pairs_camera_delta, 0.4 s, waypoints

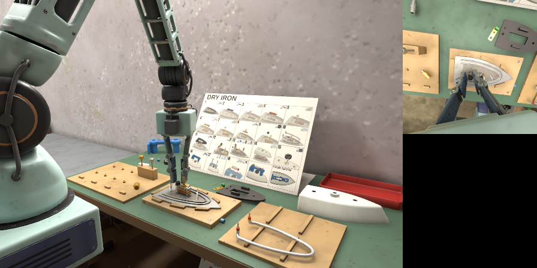R -63 115 790, 2 97 23, 97 3 -24, 19. Base. Camera 1204, -2 -97 -23

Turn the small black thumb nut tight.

position x=-6 y=+0 z=-1 rotation rx=-0.8 ry=-37.1 rz=-8.8
